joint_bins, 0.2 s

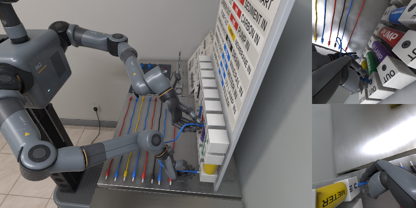R joints 50 52 -70 84 32 -54 -157, 742 -262 77, 87 27 -40, -16 -62 -77, 4, tips 16 40 122, 25 59 124, 6 61 125, -13 54 121. L joints 83 15 -73 65 55 -45 -124, 750 -184 273, 87 -49 -9, 18 14 97, 2, tips 13 -38 123, 24 -58 126, 6 -57 125, -13 -50 119. Torso joints 769. Base. Camera 667 -664 791, -10 74 -67, 99 11 -3

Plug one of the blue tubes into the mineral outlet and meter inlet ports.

128 127 128 127 128 128 128 0 128 130 127 128 128 128 128 127 128 128 128 128 128 128 128 128 128 128 128 0 128 128 128 128 128 128 128 128 128 128 128 128 128 128 128 128
